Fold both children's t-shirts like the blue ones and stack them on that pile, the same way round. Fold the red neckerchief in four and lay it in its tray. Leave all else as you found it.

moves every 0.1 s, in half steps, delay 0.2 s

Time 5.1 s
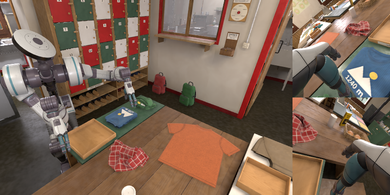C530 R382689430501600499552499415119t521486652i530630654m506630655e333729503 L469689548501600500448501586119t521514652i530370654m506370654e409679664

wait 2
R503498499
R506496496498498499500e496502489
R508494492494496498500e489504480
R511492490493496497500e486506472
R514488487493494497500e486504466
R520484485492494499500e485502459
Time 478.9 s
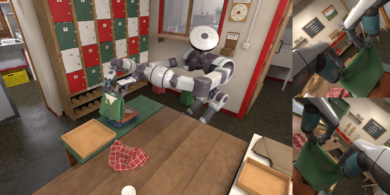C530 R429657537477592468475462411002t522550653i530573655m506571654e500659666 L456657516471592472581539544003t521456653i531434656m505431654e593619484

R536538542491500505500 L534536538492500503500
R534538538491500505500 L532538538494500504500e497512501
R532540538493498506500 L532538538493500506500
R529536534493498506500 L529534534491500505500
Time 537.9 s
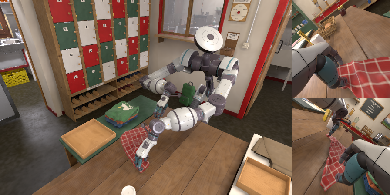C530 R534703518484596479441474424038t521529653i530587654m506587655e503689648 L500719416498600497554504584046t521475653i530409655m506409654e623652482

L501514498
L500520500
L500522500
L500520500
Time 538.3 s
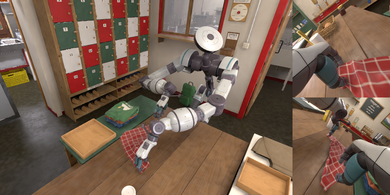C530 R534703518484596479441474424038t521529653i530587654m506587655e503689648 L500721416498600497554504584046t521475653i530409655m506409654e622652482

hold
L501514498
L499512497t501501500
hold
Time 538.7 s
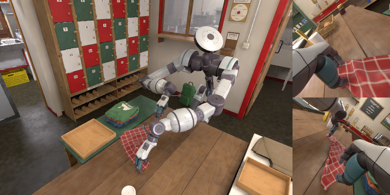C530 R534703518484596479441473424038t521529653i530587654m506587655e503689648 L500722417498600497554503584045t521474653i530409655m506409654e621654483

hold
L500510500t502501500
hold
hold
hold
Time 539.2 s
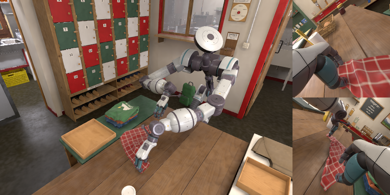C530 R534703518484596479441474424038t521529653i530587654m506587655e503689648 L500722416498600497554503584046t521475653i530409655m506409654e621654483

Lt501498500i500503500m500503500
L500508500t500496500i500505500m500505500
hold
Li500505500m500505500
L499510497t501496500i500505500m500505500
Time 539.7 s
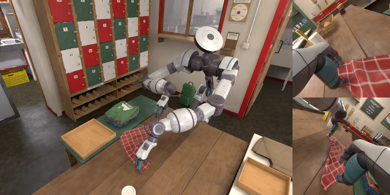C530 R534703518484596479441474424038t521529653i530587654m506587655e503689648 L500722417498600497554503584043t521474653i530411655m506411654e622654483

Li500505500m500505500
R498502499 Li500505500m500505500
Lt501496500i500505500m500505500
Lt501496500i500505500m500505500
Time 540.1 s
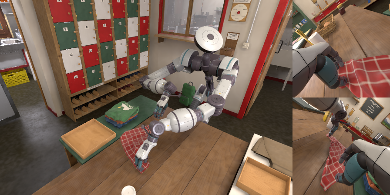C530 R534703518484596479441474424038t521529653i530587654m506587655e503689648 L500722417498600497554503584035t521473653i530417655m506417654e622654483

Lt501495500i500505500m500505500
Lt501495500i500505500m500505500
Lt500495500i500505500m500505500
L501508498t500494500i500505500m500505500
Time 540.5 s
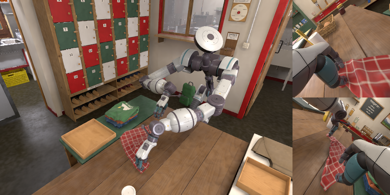C530 R534703518484596479441474424038t521529653i530587654m506587655e503689648 L500722417498600497554503584027t521471653i530423655m506423654e622654483

Lt500494500i500505500m500505500
L499510497t501494500i500505500m500505500
Lt501494500i500506500m500505500
L501510498t501494500i500506500m500505500
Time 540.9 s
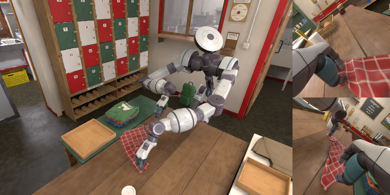C530 R534703518484596479441474424038t521529653i530587654m506587655e503689648 L500722417498600497554503584018t521467653i530429655m506429655e622654483

Lt500494500i500506500m500505500
Lt500493500i500506499m500505500
Lt500493500i500504499m500504500
Lt500493500
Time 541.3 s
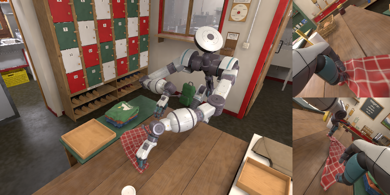C530 R534703518484596479441474424038t521529653i530587654m506587655e503689648 L500722417498600497554504584007t521462653i530435655m506435655e622654483

Lt500492500
L500510496t501495499
L500510496t501492498i500503499m500502499
Lt501488496i500506498m500503498
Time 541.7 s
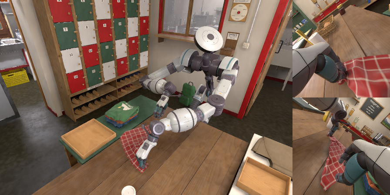C530 R534703518484596479441474424038t521529653i530587654m506587655e503689648 L500722417498600497554504584000t521457654i530439654m506439655e622654483

Lt502487496
L501508498
Li499506498
hold
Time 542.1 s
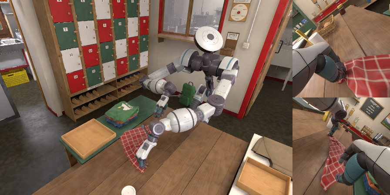C530 R534703518484596479441474424038t521529653i530587654m506587655e503689648 L500722417498600497554504584000t521456654i530439654m506441654e622654483

L501510498
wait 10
L502508496
hold
L502510496
hold
hold
hold
hold
hold
L501508498
hold
hold
R493498495503502499500t500497500i500503500m500503500 L502506496501500498500t502485495i499509496m501503499
R486492487503502497500 L504502495t502483495i499510496
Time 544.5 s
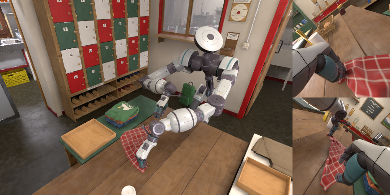C530 R534703518484596479441474424038t521529653i530587654m506587655e503689648 L500722417498600497554504584000t520455654i530439655m506441653e622654483

R472484475507504494500 L505492493
R460476466510506491500 L508482492503498499500t503483495
R450472459512508488500 L508476491
R444472454514510488500e491470444 L510478491503500497500
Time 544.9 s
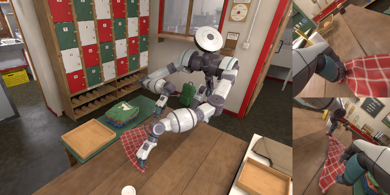C530 R531702515485597482439477424043t521526653i530590654m506590655e503688645 L500721416499600497554503584000t520454654i529438655m506442653e622653483

R441476451514510488500e494468439 L513484490
R441480451514510488500e498472438 L516490489
R443488449514510488500e501478442 L518496488
R443492449510510491500e504478445 L517496490500502500500
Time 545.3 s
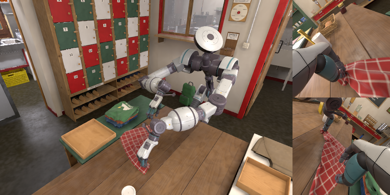C530 R520696506493599493433490426044t521526653i530590654m506590655e501682633 L503717414500600500554500584000t520454654i529438655m506442653e623651481

R443498449504508495500e505482454 L520498489
R443500449500508500500e505486463 L522498490502502501500
R445504450499506502500 L522498490503504499500
R445506450499506502500 L524496489
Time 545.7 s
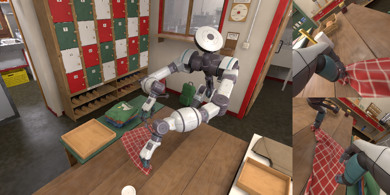C530 R508694496501600501428501431044t521526653i530590654m506590655e502678621 L507716412500600499554501584000t520454654i529438655m506442653e627651479

R444508448497506501500 L527500488500502500500
R445510446497506503500 L528500486
R448514445498506504500e512486457 L528500486500502500500
R447518447499506502500e512484457 L529498488
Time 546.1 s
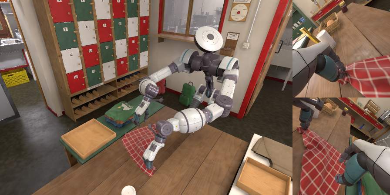C530 R498695487501600501425502434044t521526653i530590654m506590655e504675613 L511715410501600500556500583000t520454654i529438655m506442653e633651476

R451518451497506501500 L529500488500502500500
R459520458497506503500 L526500490
R470514469 L518500493
R482510481498502504500 L511498494
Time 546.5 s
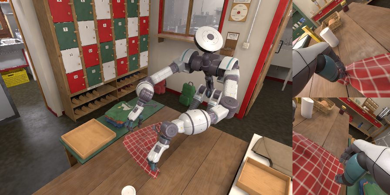C530 R485699474501600501422502437044t521526653i530590654m506590655e507672603 L518715407500600500557500582000t520454654i529438655m506442653e639651473

R492506492
L500500500500502500500
R500500500 L500500500
hold
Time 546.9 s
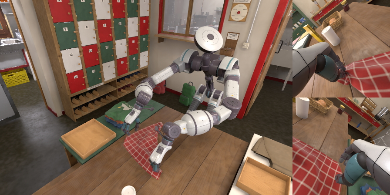C530 R481701469500600501421501439044t521526653i530590654m506590655e509671599 L521715406500600500557500582000t520454654i529438655m506442653e642652472

hold
hold
hold
hold
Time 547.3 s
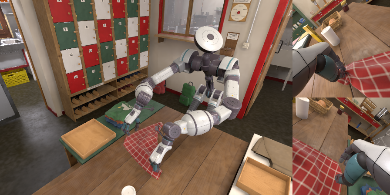C530 R481701469500600500421500439044t521526653i530590654m506590655e509672599 L521715406500600500558500581000t520454654i529438655m506442653e642652472

R502500501
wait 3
R489508500t500498500i500502500m500502500
R478520499
R466542498497500501500
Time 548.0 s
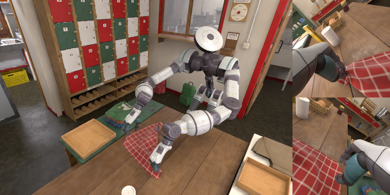C530 R481701469500600500421500439044t521526653i530590654m506590655e509672599 L521715406500600500558500581000t520454654i529438655m506442653e642652472

R460558496495500502500
R468566497497500503500e504520511
R486560498497500503500
R497546501
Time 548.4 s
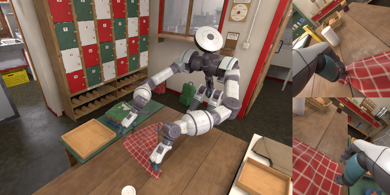C530 R474710469499600499421498439047t521524653i530592654m505592655e510674600 L520715406500600500558500581000t520454654i529438655m506442653e642652472

R502528501
R500510500
R500504500
hold
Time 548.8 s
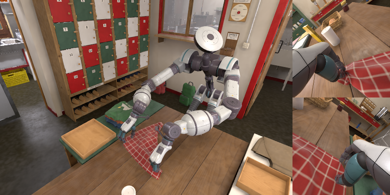C530 R473718469498600498421497439047t521524653i530592654m505592655e511678601 L521715406500600500558500581000t520454654i529438655m506442653e642652472

hold
R500506500
R500514500
R500520500
R500522500
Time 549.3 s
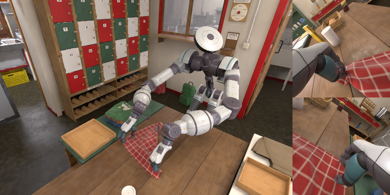C530 R473719469498600498421497439047t521524653i530592654m505592655e511678601 L521715406500600500558500581000t520454654i529438655m506442653e642652472

R500518500
R500516500
R498514499
R498512499
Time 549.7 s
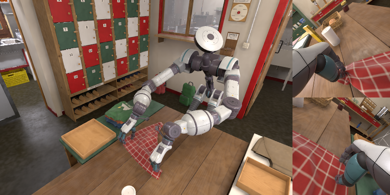C530 R473722469498600498421497439047t521525653i530592654m505592655e511680601 L521715406500600500558500581000t520454654i529438655m506442653e642652472

Rt501499501
R499510502
Rt502499501
hold
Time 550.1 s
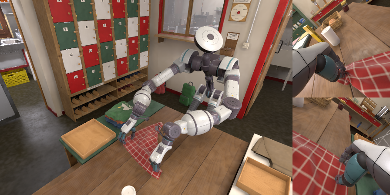C530 R473722469499600498421498439047t520525653i530592654m505592655e512679600 L521715406500600500558500581000t520454654i529438655m506442653e642652472

R498510499
Rt502498500
hold
R500510500
Rt502498500
Rt501503500i500497500m500496500
R500508500t500504500i500496500m500495500
Rm500495500
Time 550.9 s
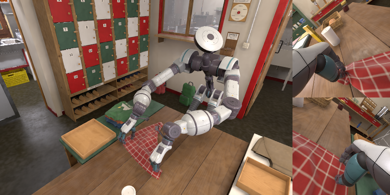C530 R473722469498600498421497439047t521525653i530592654m505592655e511679601 L521715406500600500558500581000t520454654i529438655m506442653e642652472

Rt500504500i500496500m500495500
Rt501505500i500496500m500495500
Ri500496500m500495500
Rt501505500i500496500m500494500
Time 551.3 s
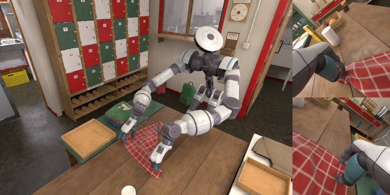C530 R473721469499600498421497439040t521526653i530587654m506586655e512680601 L521715406500600500558500581000t520454654i529438655m506442653e642652472

Rt501506500i500496500m500494500
Rt501506500i500496500m500494500
Rt501507500i500496501m500494500
Rt501508500i500496501m500494500
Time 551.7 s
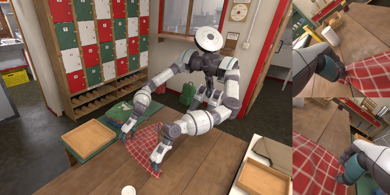C530 R473721469499600498421498439032t521527654i530582654m506578655e511680601 L521715406500600500558500581000t520454654i529438655m506442653e642652472

Ri500495500m500494500
Rt500509499i500493499m500494499
Rt500509499i500493499m500494499
Rt500509499i500494500m500494500
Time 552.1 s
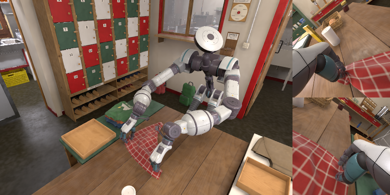C530 R473721469499600498421498439023t521531654i530577655m506571655e511680601 L521715406500600500558500581000t520454654i529438655m506442653e642652472

Rt500508499i500496500
Rt500508499i500495500m500495500
Rt500508500i500495500m500495500
Ri500495500
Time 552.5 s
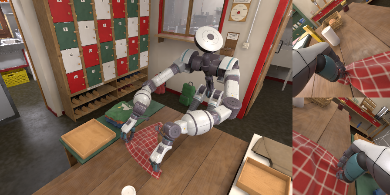C530 R473721469498600498421497439009t521537654i530570655m506565655e511680601 L521715406500600500558500581000t520454654i529438655m506442653e642652472

Rt501507500i500495500
Rt501510499i500494500
Rt501510499
R496508498t500510499
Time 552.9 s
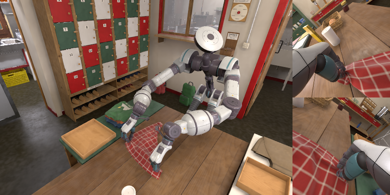C530 R473721469498600498421497439001t521541654i530565655m505561655e511680601 L521715406500600500558500581000t520454654i529438655m506442653e642652472

Rt500506498i500498499
Rt501511497i500496499m500498499
R497510501t501515495i500494497m501497498
Ri500494498
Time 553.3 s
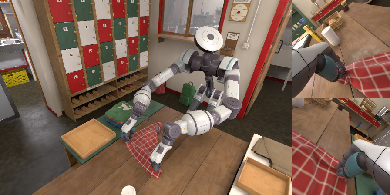C530 R473721468498600498421497439000t521544655i530561654m505561655e511679601 L521715406500600500558500581000t520454654i529438655m506442653e642652472

R497508501
hold
hold
hold
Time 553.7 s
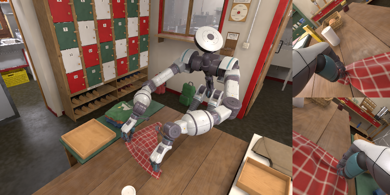C530 R473721469498600498421497439000t521545654i531562655m506560654e511680601 L521715406500600500558500581000t520454654i529438655m506442653e642652472

hold
R497510501
hold
hold
hold
R498508499
hold
hold
R497510501
hold
hold
hold
R497508501
hold
hold
R497510501
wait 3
R498500499t502518495i499490496m500496498 L504496502500502500500
R500488500501498503500t502519494m500495498 L508488506500506500500e522488490
R504466500501496503500i498489496 L519474512499514502500
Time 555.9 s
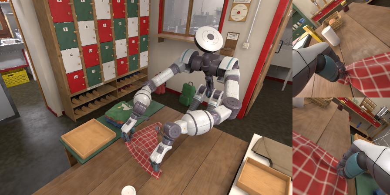C530 R473721469498600497421497439000t521545654i531562655m506560654e512680601 L521715406500600500558500581000t520454654i529438655m506442653e642652472

R510442502499492502500t502519494 L527460523499520502500
R514426504500490500500 L538448527498524504500
R517422507502490501500e482468505 L541440531498524504500
R518422510500492500500e481468509 L542438533
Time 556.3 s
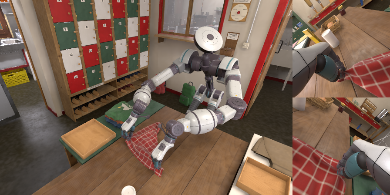C530 R473717469497600498422496437000t521546654i530562655m506560655e510678601 L523711408499600499564501577000t520454654i529438655m506442653e650649468

R520422513499494502500e484472513 L541436535
R524426519e486478513 L539434536500500500500
R527424523500496500500e485478515 L541432537499498502500
R531428529500496500500e483480519 L542432538500496500500
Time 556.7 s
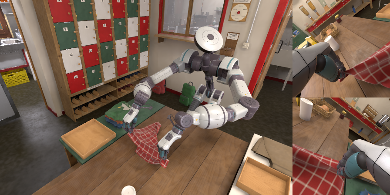C530 R478699471496600497427495432000t520546654i529561654m506560655e507672604 L532697415497600497573504569000t520454654i529438655m506442653e665645464

R535428530e485480520 L541426537502496501500
R537430536500498500500e485480520 L539428541502496501500
R536430537500496500500e485480520 L540428539
R540432539500496500500e485480520 L541430542500498500500
